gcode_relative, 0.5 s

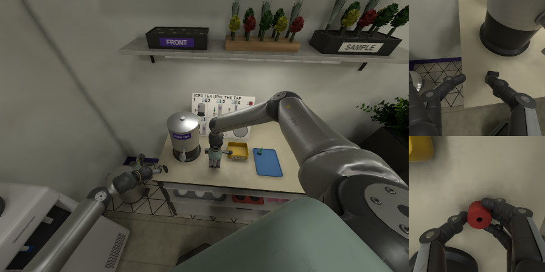R 541 -289 25, -1 0 -100, -89 46 0, 33, tips 0 -22 144, 23 16 145, 0 28 147, -23 15 145. L 619 39 94, 58 -49 -65, -64 -77 1, 34, tips 0 26 145, 23 -103 129, 0 -26 146, -23 -102 129. Base. Head -25 47. Camera 128 -34 783, 62 -28 -73, -42 -91 0

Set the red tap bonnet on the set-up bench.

T1 G91 G1 X0.0 Y0.0 Z0.0 A0.0 B0.0 C0.0 S38.9
T1 M100 (thumb) 0.0 -7.7 1.3
T1 M100 (index) 0.0 5.2 0.4
T1 M100 (middle) 0.0 8.8 1.1
T1 M100 (ring) 0.0 5.6 0.9
T2 G91 G1 X0.0 Y0.0 Z0.0 A0.0 B0.0 C0.0 S30.2
T2 M100 (thumb) 0.0 0.8 0.0
T2 M100 (index) 0.0 -0.7 0.3
T2 M100 (middle) 0.0 0.6 -0.8
T2 M100 (ring) 0.0 -0.4 0.6
